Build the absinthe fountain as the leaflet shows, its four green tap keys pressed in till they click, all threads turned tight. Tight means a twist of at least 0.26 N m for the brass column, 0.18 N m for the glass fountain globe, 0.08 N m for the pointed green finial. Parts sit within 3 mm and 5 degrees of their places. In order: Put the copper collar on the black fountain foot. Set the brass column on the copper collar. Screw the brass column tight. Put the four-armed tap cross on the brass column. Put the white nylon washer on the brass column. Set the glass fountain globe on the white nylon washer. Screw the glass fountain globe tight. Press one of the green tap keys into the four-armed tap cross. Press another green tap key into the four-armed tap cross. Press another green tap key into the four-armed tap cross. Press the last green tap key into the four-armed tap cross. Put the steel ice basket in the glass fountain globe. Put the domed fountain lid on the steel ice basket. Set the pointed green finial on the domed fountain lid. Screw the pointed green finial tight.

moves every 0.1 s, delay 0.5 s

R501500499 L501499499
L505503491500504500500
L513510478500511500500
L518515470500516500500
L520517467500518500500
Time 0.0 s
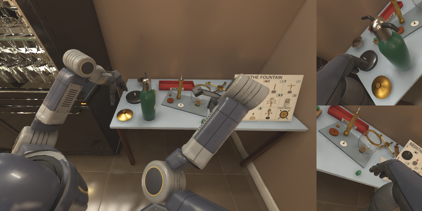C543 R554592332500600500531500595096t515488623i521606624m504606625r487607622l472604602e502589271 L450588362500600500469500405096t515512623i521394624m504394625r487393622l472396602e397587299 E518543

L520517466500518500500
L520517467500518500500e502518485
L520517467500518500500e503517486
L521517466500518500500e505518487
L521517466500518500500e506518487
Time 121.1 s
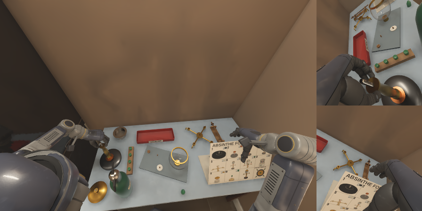C543 R586620311500600500512500599096t515488623i521606624m504606625r487607622l472604602e570630243 L408672342500600501402500480027t520475624i524432625m506434625r490457556l478458551e384590271 E518543

L500502496t496488497i499507498m500505498
L500500496t500501500i500499500m500499500
L500499497t500502500i500498500m500498500
Lt500503500i500497500m501498500
Lt500503500i500497500m500497500
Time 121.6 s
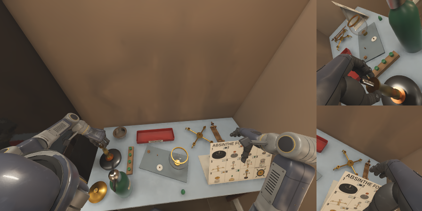C543 R586620311500600500512500599096t515488623i521606624m504606625r487607622l472604602e570630244 L409671342500600500400500509027t522475624i523432625m505434625r490457556l478458551e386589279 E518543

L501499498t498506500i500494500m501492500r500500503l501502502
L501491498t495505501i500496500m501491500r500501504l500501503
L501481499m501495500r500502507l501502506
L501473499t496501500
L501468499m500501500r500499503l500500503e492481496
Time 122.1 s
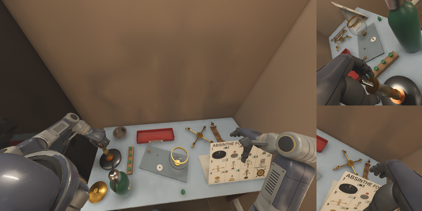C543 R586620311500600500512500599096t515488623i521606624m504606625r487607622l472604602e570630243 L409671342500600500400500510032t522477624i523429625m505431625r490457556l478458551e386589279 E518543

L509465503500499500500t498499500r500500502l500500502
L520465508500498500500r500500502l500500502
L531474513500497500500t499500500
L539485518500496500500r500501501
L543493521500497500500r500501501e509499523
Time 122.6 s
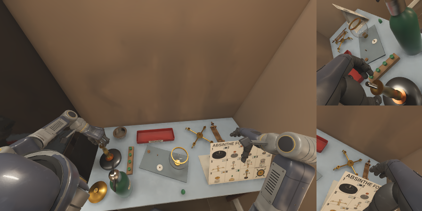C543 R586620311500600500512500599096t515488623i521606624m504606625r487607622l472604602e570630243 L409664342500600500401500510045t517483625i523424625m506423625r490459563l479461557e384586277 E518543

L545498521500497500500e511499525
L545501520500496500500e513502525
L544503519501496499500e515504526
L544504520501497499500e518504528
L544505520501497500500
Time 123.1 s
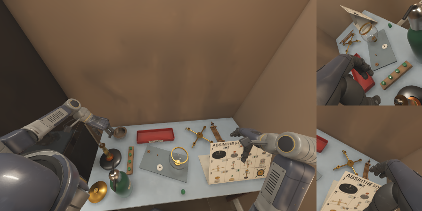C543 R586620311500600500512500599096t515488623i521606624m504606625r487607622l472604602e570630244 L421649348500600500400500506044t515483624i523424625m506423625r490459565l478460559e383579281 E518543

L544505520501496500500
L544505520500496500500
L542504518500497500500e526502527
L539503517501497500500e525500524
L533503515e525502521
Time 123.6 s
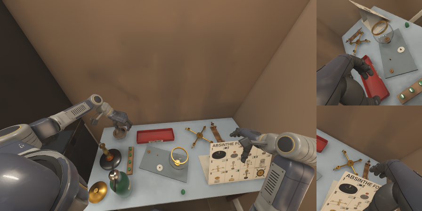C543 R586620311500600500512500599096t515488623i521606624m504606625r487607622l472604602e570630243 L446651360500600499400500499044t515483624i523424625m506424625r490460566l479460559e391580295 E518543

L528503512501498500500e522503516
L517501507e514502509
L506500502e506502503
Le502501501
hold
